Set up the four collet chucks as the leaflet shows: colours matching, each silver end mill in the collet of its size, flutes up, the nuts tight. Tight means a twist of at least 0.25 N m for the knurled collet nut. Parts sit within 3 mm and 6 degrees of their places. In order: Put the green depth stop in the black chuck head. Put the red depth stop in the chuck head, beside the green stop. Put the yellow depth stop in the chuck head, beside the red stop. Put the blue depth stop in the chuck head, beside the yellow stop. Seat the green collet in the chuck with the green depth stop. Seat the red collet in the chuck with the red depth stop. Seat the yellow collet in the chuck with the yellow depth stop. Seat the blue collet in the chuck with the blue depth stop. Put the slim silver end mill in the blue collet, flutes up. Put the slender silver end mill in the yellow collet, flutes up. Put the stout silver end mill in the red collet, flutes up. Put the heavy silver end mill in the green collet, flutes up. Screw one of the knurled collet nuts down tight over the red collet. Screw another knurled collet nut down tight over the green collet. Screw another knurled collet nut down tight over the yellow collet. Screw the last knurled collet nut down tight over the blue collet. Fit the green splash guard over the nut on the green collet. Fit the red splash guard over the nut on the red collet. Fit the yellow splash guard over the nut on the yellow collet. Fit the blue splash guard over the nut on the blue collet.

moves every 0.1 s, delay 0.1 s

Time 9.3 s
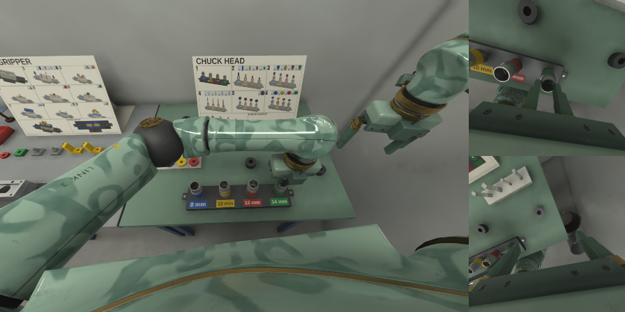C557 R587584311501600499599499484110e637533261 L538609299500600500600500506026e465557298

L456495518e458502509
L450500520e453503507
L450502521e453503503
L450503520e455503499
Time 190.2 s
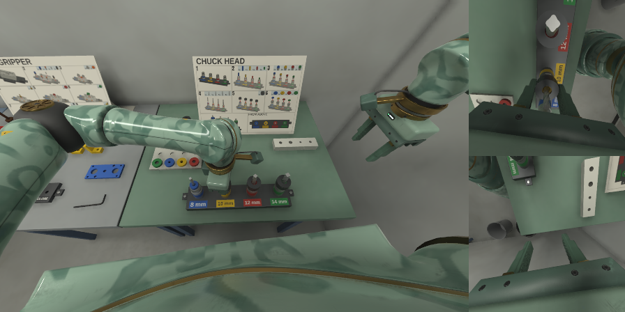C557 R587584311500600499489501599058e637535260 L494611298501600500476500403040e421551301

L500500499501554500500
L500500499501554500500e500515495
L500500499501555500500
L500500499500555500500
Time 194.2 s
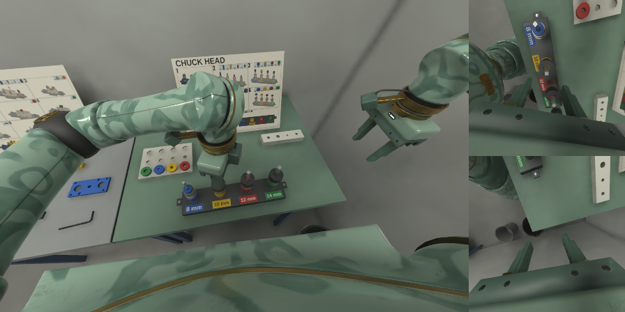C557 R587583311500600499489501599058e637535264 L494590298500600500527500596058e423555299

B500522433
B500520439
B500516450
B500512463
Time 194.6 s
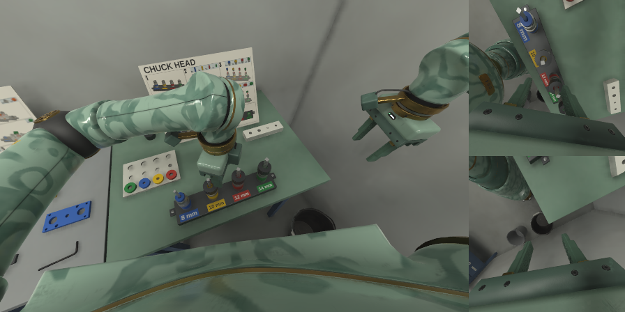C557 R587583311500600499489501599058e637535263 L494590298500600500527500596058e423555299

B500506479
hold
hold
hold
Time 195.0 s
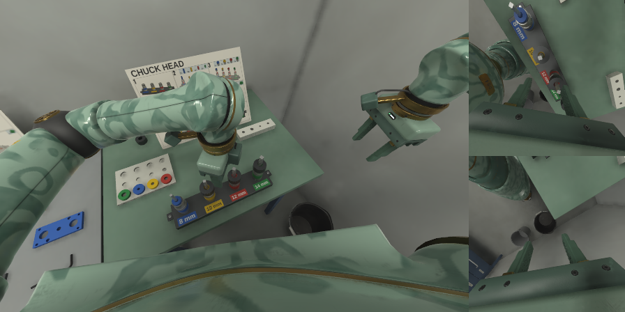C557 R587583311500600499489501599058e637535260 L494590298500600500527500596058e424555300

hold
L486500503500487500500
L472500507500472500500
L460503511500461500500
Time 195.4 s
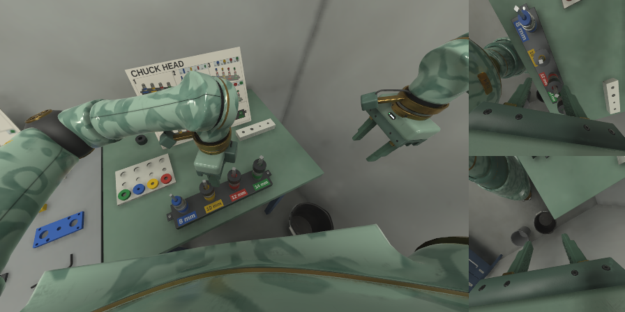C557 R587583311500600499489501599058e637535260 L490590299500600500514500599058e421555300

L453506513500454500500e453493482
L449509514500450500500e452497476
L450510515500450500500e455497473
L450511516500449500500e459496472
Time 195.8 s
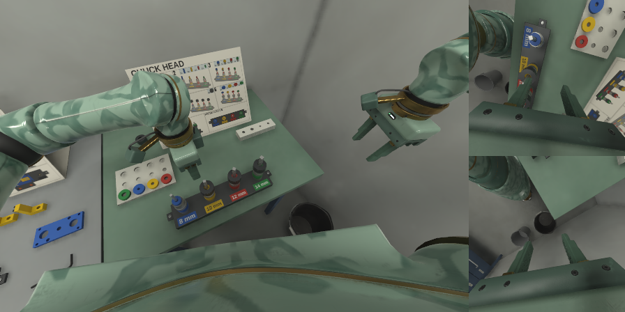C557 R587583311500600499489501599058e637535260 L470593305501600500448500585058e402552292

L450511517500449501500e464496472
L452511518500450501500
L452512519500450500500
L453513520500451500500
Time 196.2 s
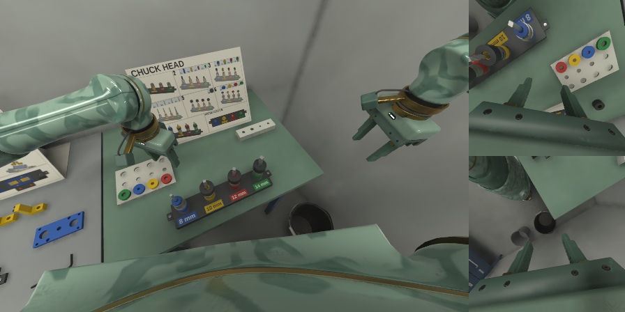C557 R587583311500600499489501599058e637535260 L449599312501600500403501526058e386550280

L453513521500450501500
L454514522501450501500
L454515524501450500500
L456515525500451500500
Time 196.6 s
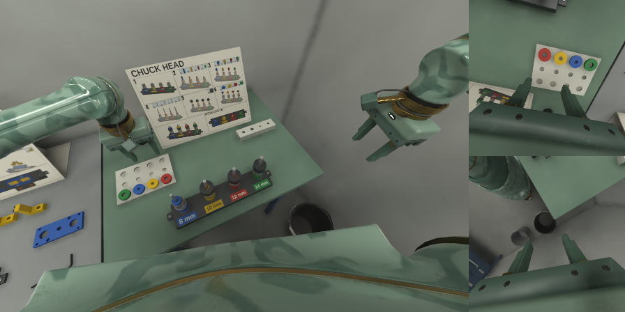C557 R587583311500600499489501599058e637535260 L429605322501600500412501452058e378549271

L458516528500450501500
L461517530501450501500
L464518533501450500500
L468519536501450500500
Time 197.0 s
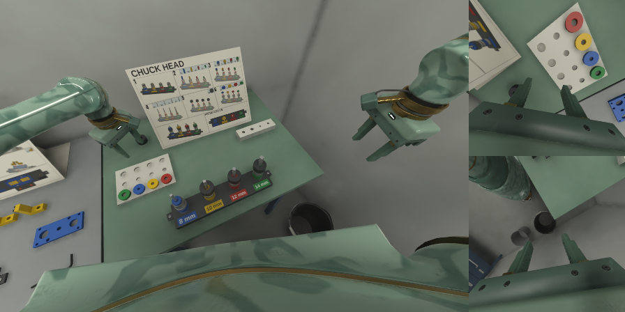C557 R587583311500600499489501599058e637535260 L411612335501600500469500405058e378550270

L473520540501451501500
L483520542501459501500
L491519542501469501500
L498514533501482501500
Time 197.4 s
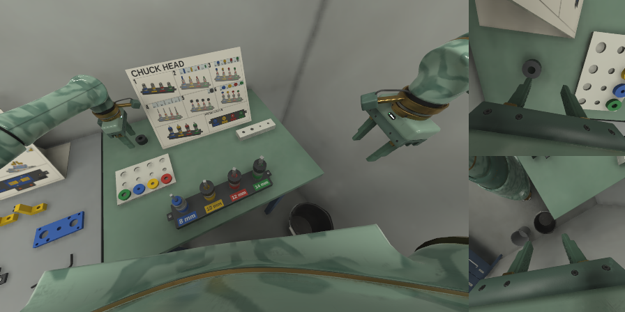C557 R587583311500600499489501599058e637535260 L401621352501600500535500406058e387553279

L503508522501493500500
L504503510501499500500
L503501503
hold
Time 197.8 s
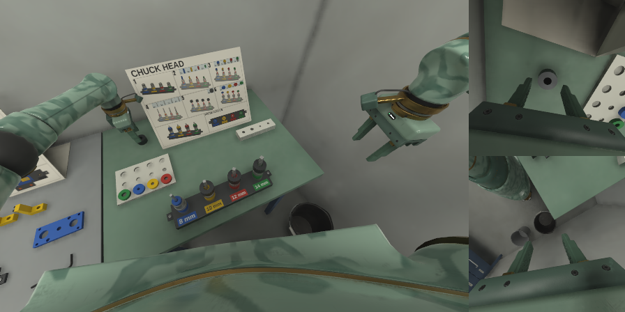C557 R587583311500600499489501599058e637535260 L401624360501600500546499411058e398555288

hold
hold
hold
L501499501
hold
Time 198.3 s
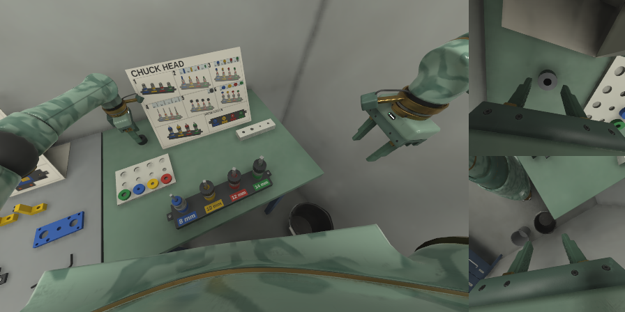C557 R587583311500600499489501599058e637535260 L401625360501600500545500411058e398555288

hold
hold
L501509499
L501518498
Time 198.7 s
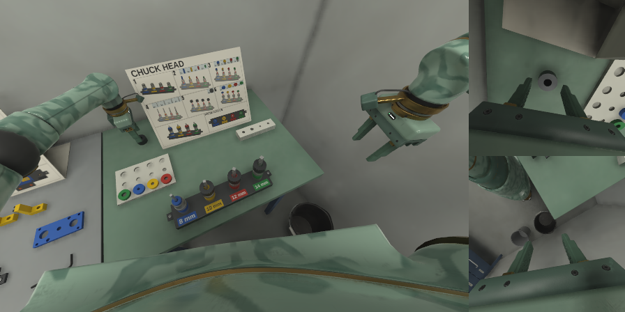C557 R587583311500600499489501599058e637535260 L402624360501600500545500411058e398555289

L501519498
L500514500
L500508500
hold
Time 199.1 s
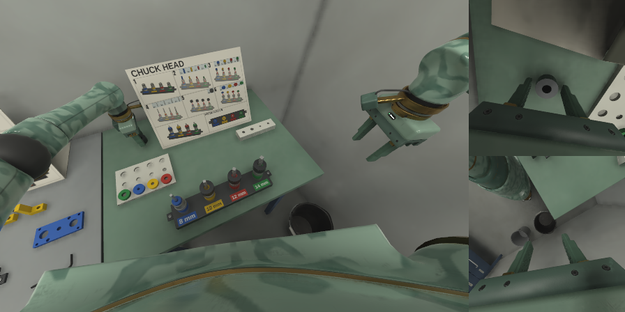C557 R587583311500600499489501599058e637535260 L402632360501600500545500411058e401559289

hold
L500499499500500501473
hold
hold
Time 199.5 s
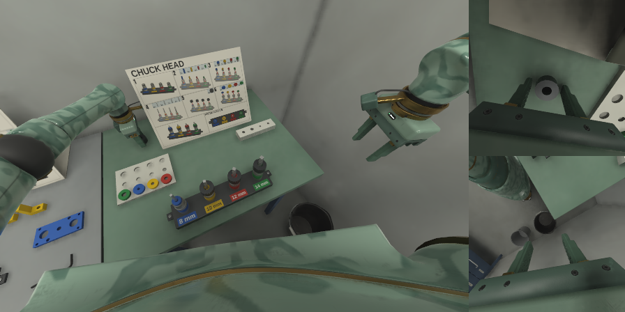C557 R587583311500600499489501599058e637535260 L402632360500600500545500411044e401559289

hold
L500498499
L504491493500499499500
L508483484500498499500
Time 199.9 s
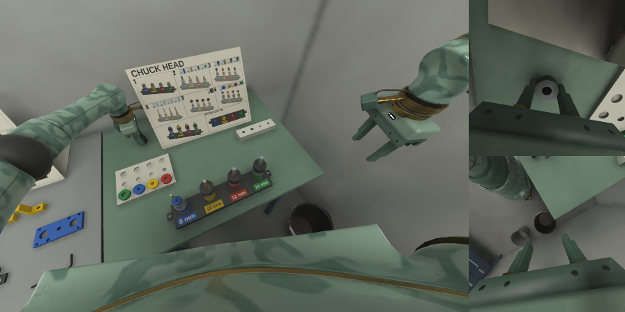C557 R587583311500600499489501599058e637535260 L402632359500600500545500411041e401559289

L514477472500493500500
L520474463500489500500e464484474
L525474459499485499500
L527475459498482498500
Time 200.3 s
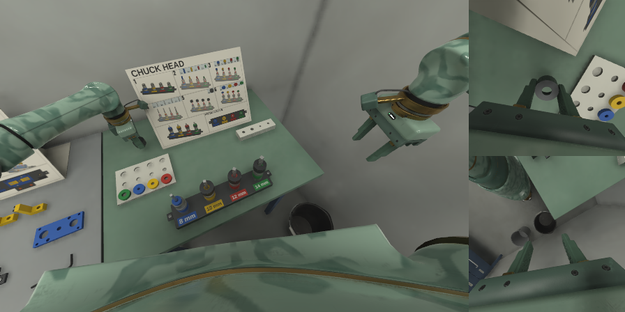C557 R587583311500600499489501599058e637535260 L409622347499600502556502417041e387555280

L528476460498481499500
L529476461499481499500
L531476461499481499500
L532476462499481499500
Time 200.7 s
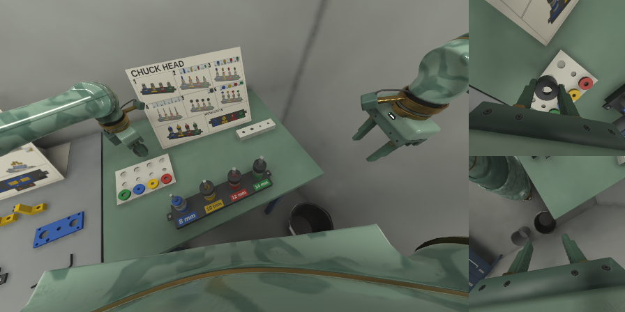C557 R587583311500600499489501599058e637535260 L421612330500600501577501436041e379548272

L533478463499481499500
L534479464499481500500
L536479464499481500500
L537480465499481499500
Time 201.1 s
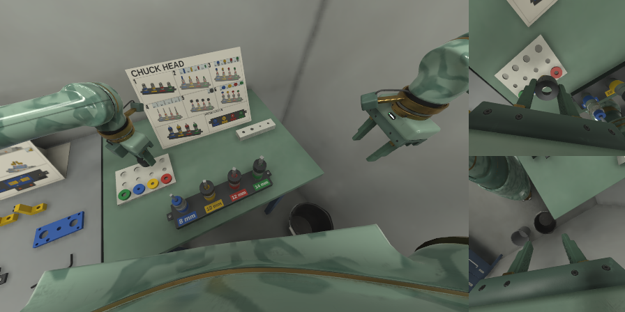C557 R587583311500600499489501599058e637535260 L435603314500600501591501459041e376542270

L538481466499481499500
L539482466499481499500
L538484469499482500500
L535487472499483500500
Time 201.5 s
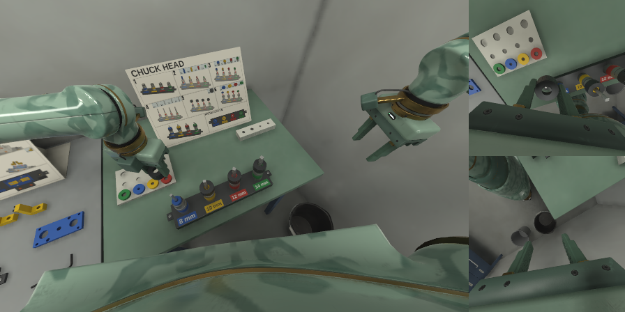C557 R587583311500600499489501599058e637535260 L451595300500600501599500487041e380536276

L527492479499488499500
L518496487499492499500
L508499494
hold
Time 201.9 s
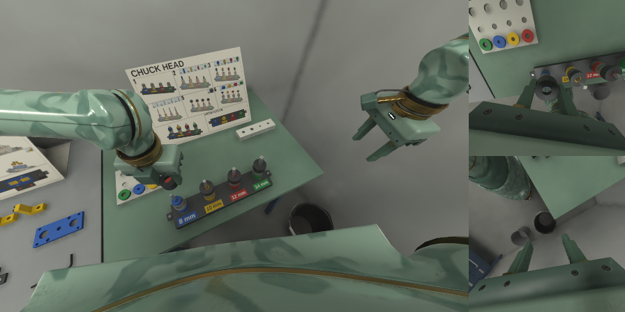C557 R587583311500600499489501599058e637535260 L461592292500600500600500503041e388530284

L501499499
hold
L500500498
L500501491
L500504484
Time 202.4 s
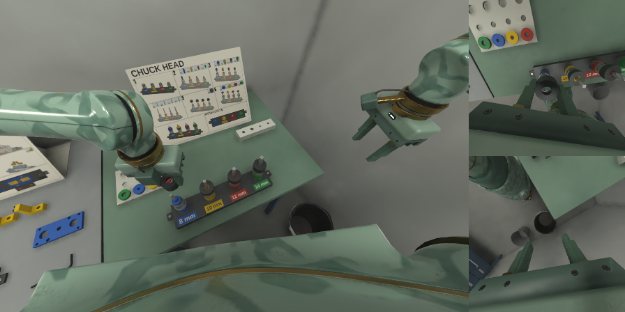C557 R587583311500600499489501599058e637535260 L461592292501600500600499503041e389530285

L501510484
L501515487
L500515493
L499514498
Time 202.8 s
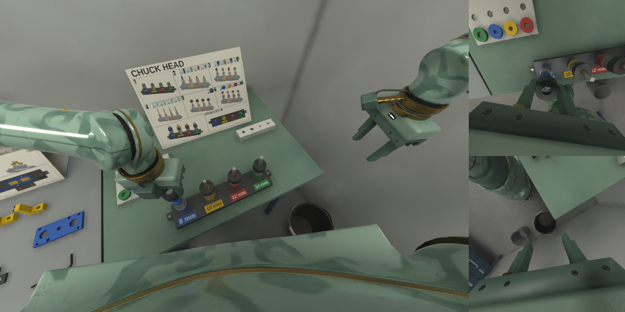C557 R587583311500600499489501599058e637535260 L461597286501600500600499503041e389533285

L499516500
L500518500
L501518500
L500516500
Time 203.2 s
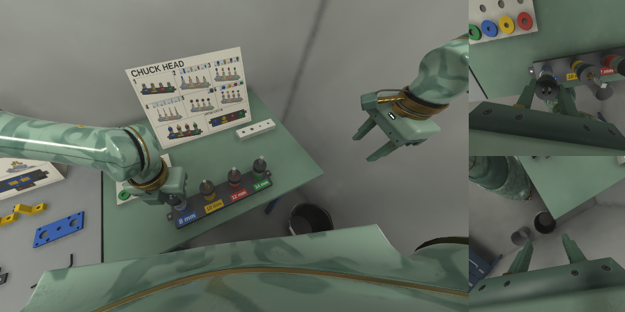C557 R587583311500600499489501599058e637535260 L461604286501600500600499503041e389538285

L500511500
L500507500
hold
L501501499
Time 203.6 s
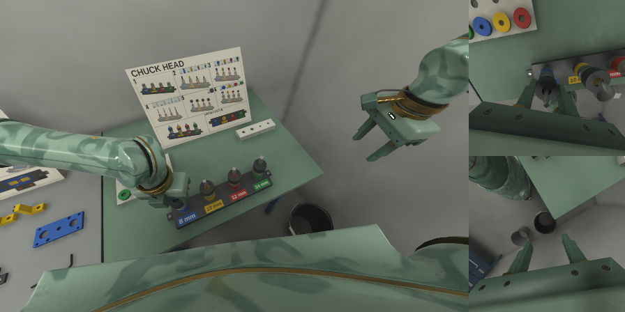C557 R587583311500600499489501599058e637535260 L461609286500600500600500503040e389542285

hold
hold
L501501499500523500500
L501501499500546500500
L500501499500556500500
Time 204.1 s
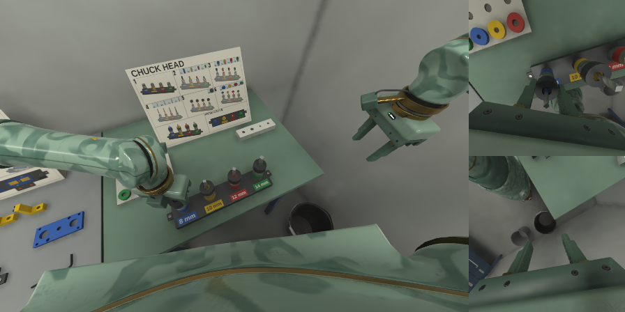C557 R587583311500600499489501599058e637535260 L461609286500600500598500480040e389543285

L500501499500556500500e498512496
L500501500500557500500
L500501500500556500500
L500501500501557500500
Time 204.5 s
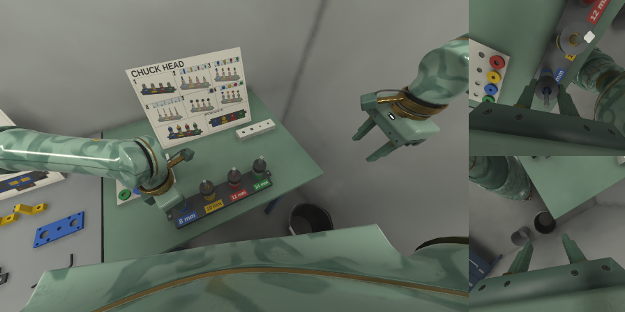C557 R587583311500600499489501599058e637535260 L461610286500600500551500414040e389547284

L500501500500557500500
L500501500500557500500
L500501500500557499500e498512495
L500501500500557500500
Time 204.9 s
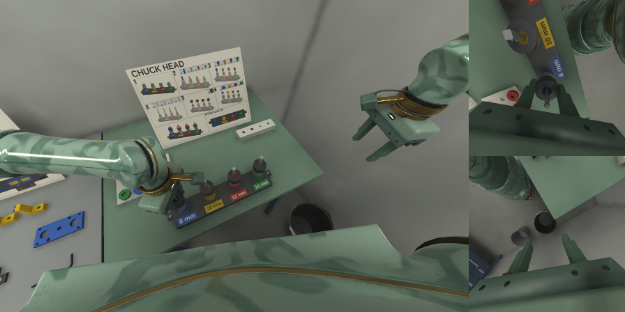C557 R587583311500600499489501599058e637535260 L461610286500600500470500405040e389549283

L500501501501556500500
L500501501500556500500
L500501501500556500500
L500501501500556499500e498513494
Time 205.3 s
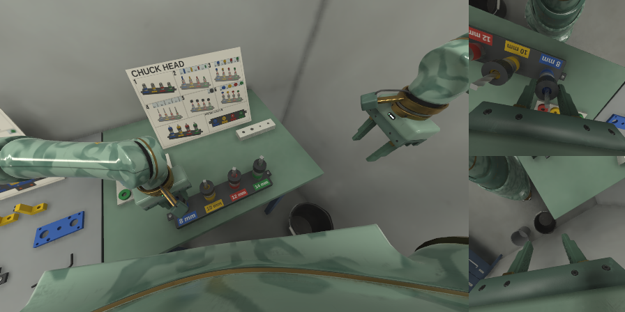C557 R587583311500600499489501599058e637535260 L461610286500600500409500458040e389553282

L500501501500557499500
L500501501500557500500
L500501501500556499500
L501500501500556499500
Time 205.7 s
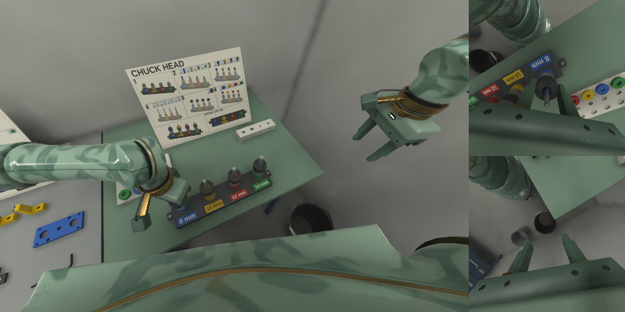C557 R587583311500600499489501599058e637535260 L461610285500600500408500539040e389557280

L501500501500557499500e501514494
L501500501500557499500
L501500501500557499500
L501500500500558500500
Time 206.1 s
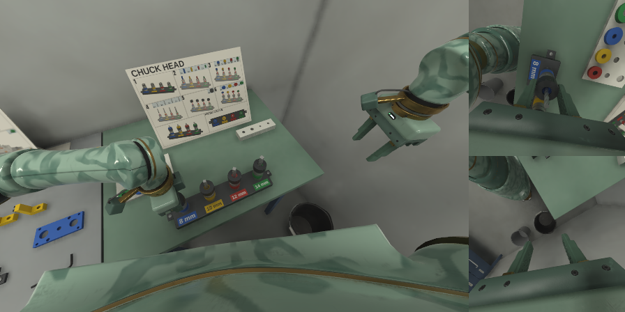C557 R587583311500600499489501599058e637535260 L461610286500600500467500594040e389561278

L501500500500554500500
L501500500500533500500
L501500500500512500500
hold
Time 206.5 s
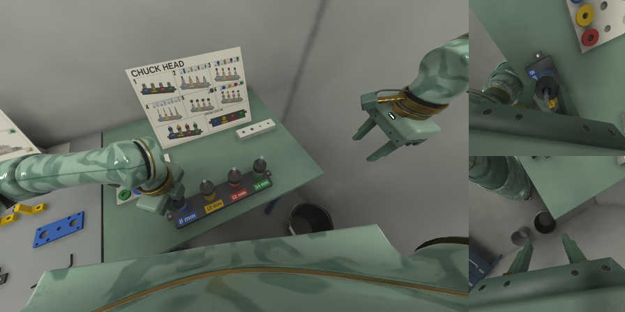C557 R587583311500600499489501599058e637535260 L461610286500600501527499596040e389565277

hold
L501500500500500500511
hold
hold
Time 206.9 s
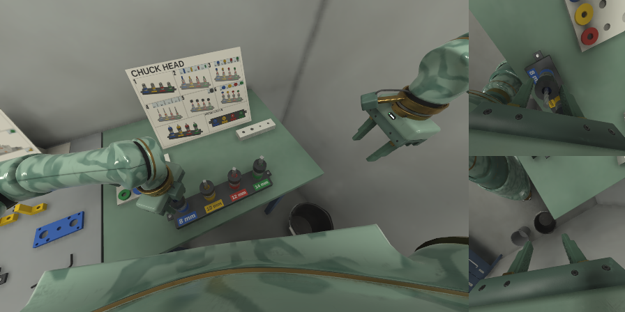C557 R587583311500600499489501599058e637535260 L461610286500600501528499596051e389565277

L500500499
L500500499500496500500
L500500500500478500500e499499500
L500500500500459500500
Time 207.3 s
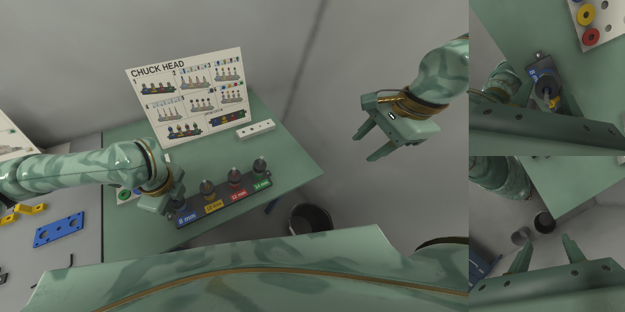C557 R587583311500600499489501599058e637535260 L461610286500600500522500598051e390565277

L500500500500449500500
L500499500500448499500
L500499500500448499500
L500499499500448500500
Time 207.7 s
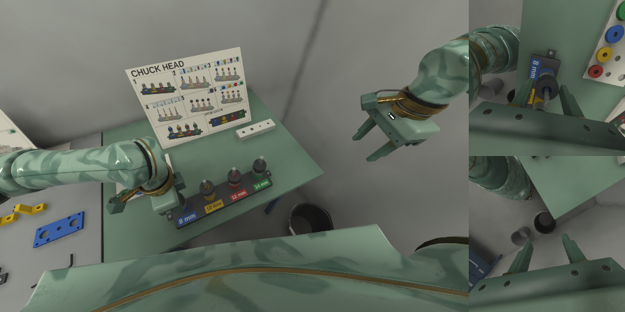C557 R587583311500600499489501599058e637535260 L461610286501600500450500586051e389561278

L500499500500448500500e500493503
L500500500500448500500
L500500500500449500500
L500499499500448500500
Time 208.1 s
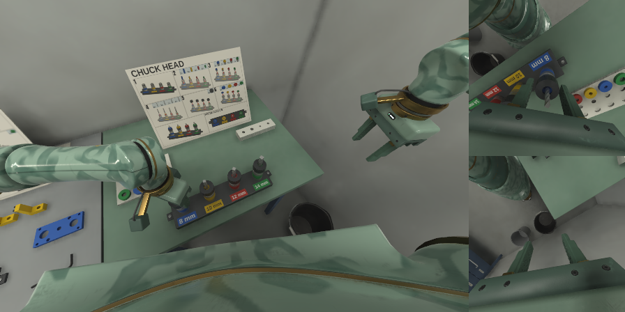C557 R587583311500600499489501599058e637535260 L461610286501600500403500525051e388558280

L500499499500448500500
L500500500500448500500
L500500500500448500500e500495502
L500499500500448500500
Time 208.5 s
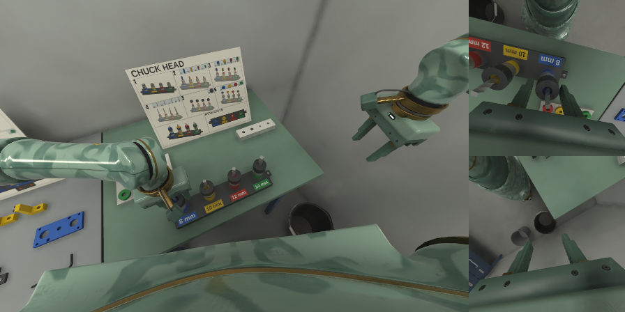C557 R587583311500600499489501599058e637535260 L461610286500600501413501450051e388553281

L500499499499447500500
L500500500500447500500
L500500500500448500500
L500499500500448499500
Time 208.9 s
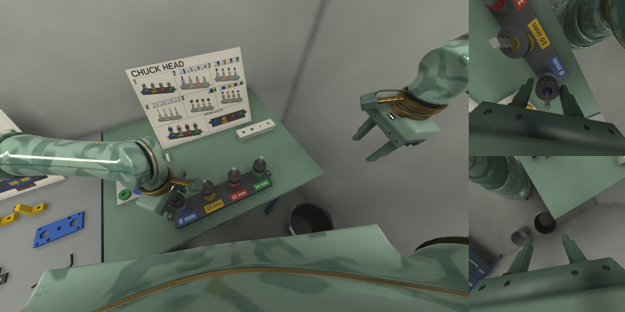C557 R587583311500600499489501599058e637535260 L461610286500600501474501404051e389550283

L500499499500447499500e499495501
L500500499500448500500
L500500500499448500500
L500499500499448500500
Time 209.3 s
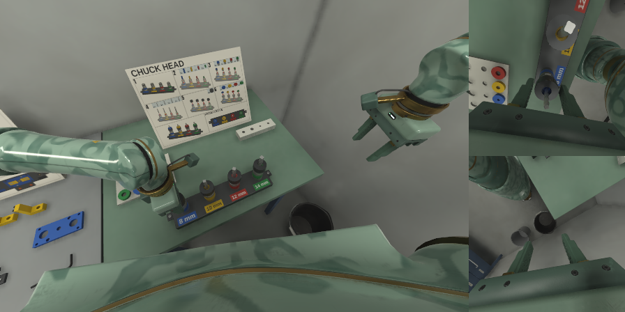C557 R587583311500600499489501599058e637535260 L461610285500600501550500413051e389547283

L500500499500448500500
L500500500500452500500e500496501
L500499500500470500500
L500499499500488500500
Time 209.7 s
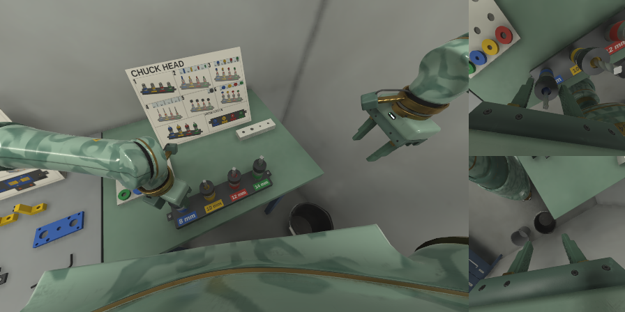C557 R587583311500600499489501599058e637535260 L461610286500600500595500468051e389544284

hold
hold
L500500500500501500480
hold
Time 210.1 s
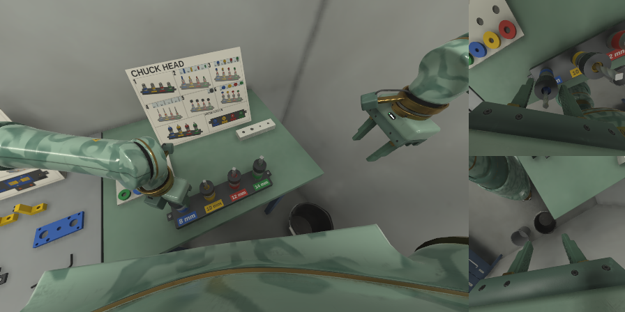C557 R587583311500600499489501599058e637535260 L461610285500600500596500472050e389544285

hold
hold
L500500499500504499500
L500500499500523499500
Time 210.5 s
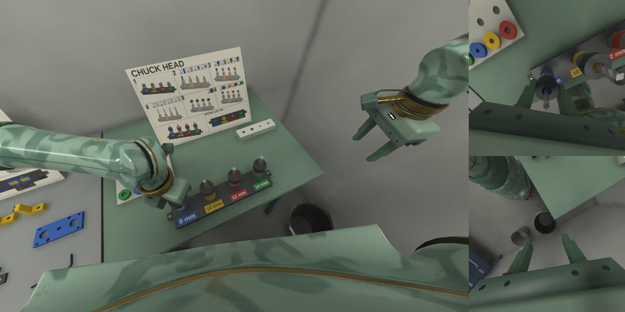C557 R587583311500600499489501599058e637535260 L461610286500600500596500472040e389544285

L500500499500543500500
L500500499500552500500
L500499500500553500500
L500499500500554500500e499510497
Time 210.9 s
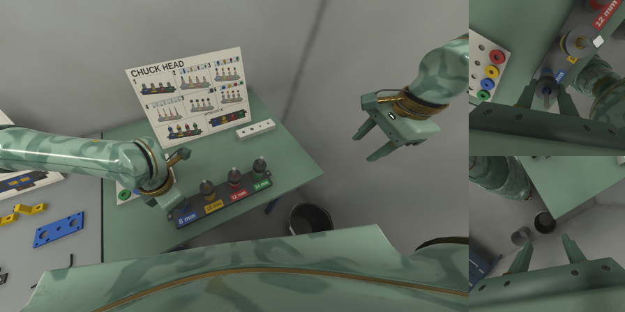C557 R587583311500600499489501599058e637535260 L461610285500600500561500421040e389546284

L500499500500555500500
L500499500500555500500
L500499500500554500500
L500499500500553500500
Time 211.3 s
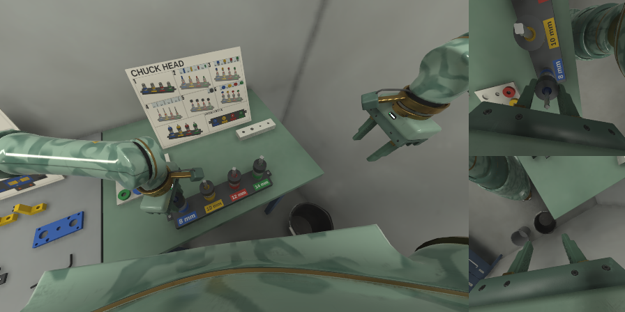C557 R587583311500600499489501599058e637535260 L461610285501600500484500401040e388549283

L500499500500554500500e500509497
L500499500500554500500
L500499500500554500500
L500499500500554500500
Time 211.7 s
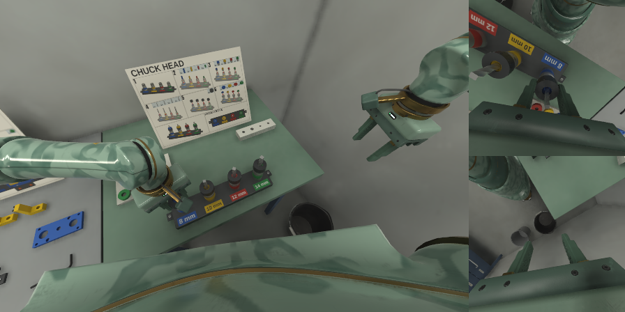C557 R587583311500600499489501599058e637535260 L461610285501600500417501444040e388553281

L500499500500554500500
L500499500501555500500e501510496
L500499500501555500500
L500499500501555500500
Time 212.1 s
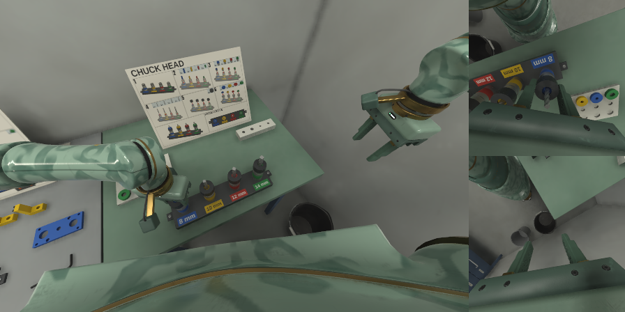C557 R587583311500600499489501599058e637535260 L461610285501600500402501521040e388556280

L500499500501554500500
L501499500501554500500e502511496
L501499500501555500500
L501499500501555500500
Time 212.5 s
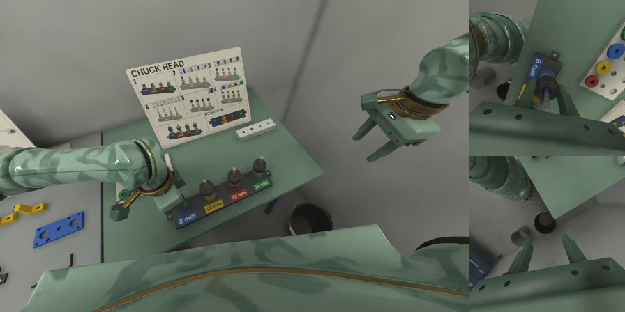C557 R587583311500600499489501599058e637535260 L461610285500600500448500586040e389560279

L501499500500555500500
L501499500500554500500e502512496
L501499499500550500500
L501499499500532499500
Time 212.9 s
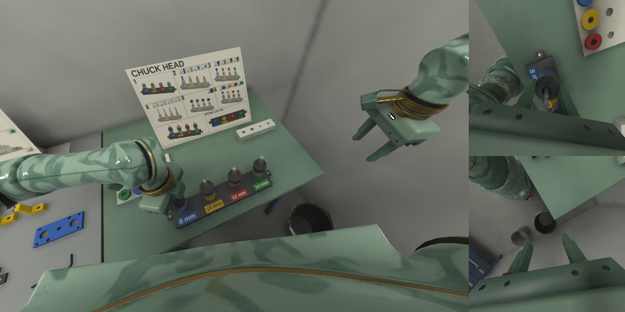C557 R587583311500600499489501599058e637535260 L461610286500600500526500596040e390565277

hold
L501499499500502500500
hold
hold
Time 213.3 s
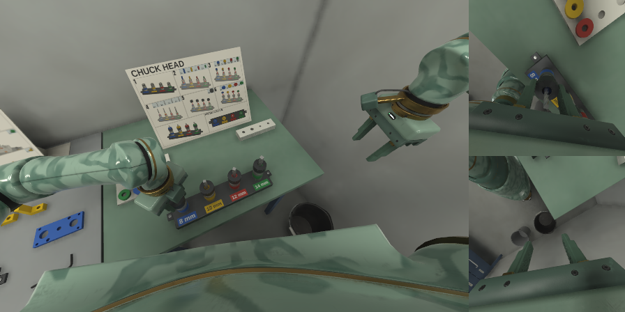C557 R587583311500600499489501599058e637535260 L461610286500600500544500590040e390566276

L501499499500500500511
hold
hold
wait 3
L499499500500496500500
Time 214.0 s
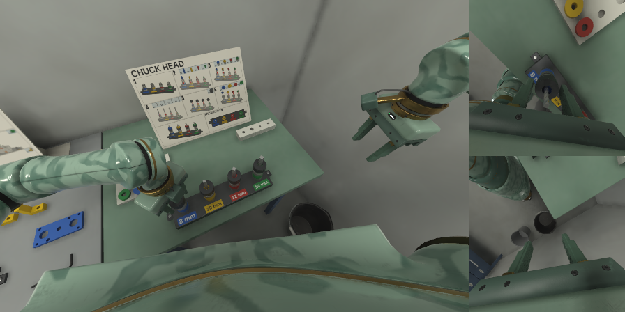C557 R587583311500600499489501599058e637535260 L461610285500600500545500590051e390566277

L499499500500477500500
L500500500500457500500
L500500500500448500500
L500500500501446500500e498492503
